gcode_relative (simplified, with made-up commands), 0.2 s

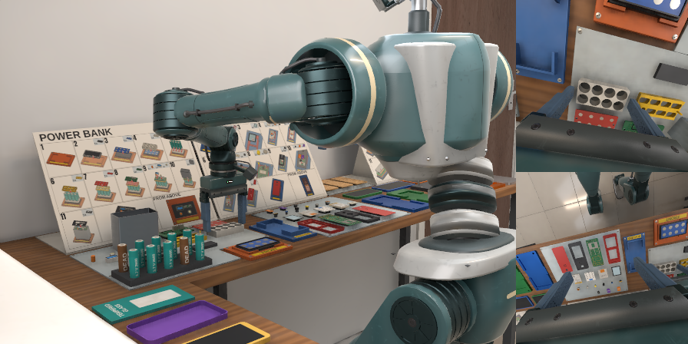R 347 -140 217, 0 0 -100, 0 100 0, 110. L 509 98 26, 1 0 -100, 1 100 0, 97. Base. Camera -625 949 402, 75 -64 -17, -65 -76 -2

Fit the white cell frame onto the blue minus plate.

T2 G91 G1 X0.0 Y0.0 Z-6.3
